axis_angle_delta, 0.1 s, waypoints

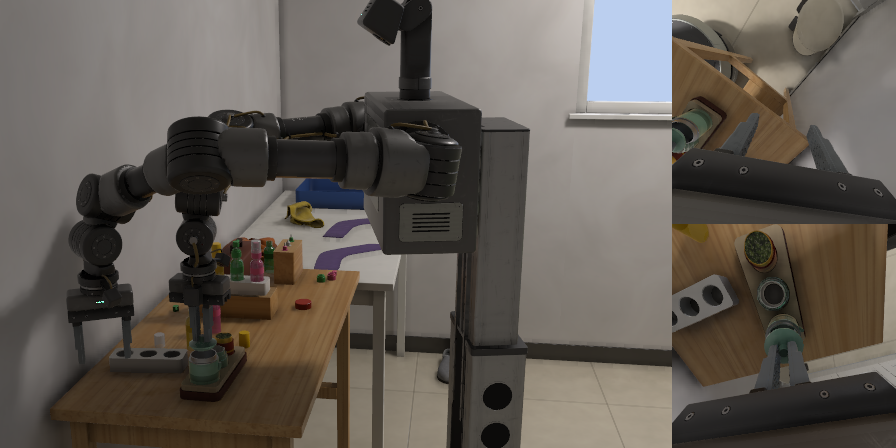R 481 83 124, 0 0 -100, -96 27 0, 12. L 641 220 152, 0 0 -100, 97 25 0, 68. Camera 309 1539 733, -6 -96 -26, -100 7 0

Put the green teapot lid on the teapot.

right position: -0.1 -0.2 -1.4; rotation: -0.43 -0.89 -0.16 0.6; gripper: 0.0
left position: 0.0 0.0 0.0; rotation: 0.87 0.48 -0.01 0.4
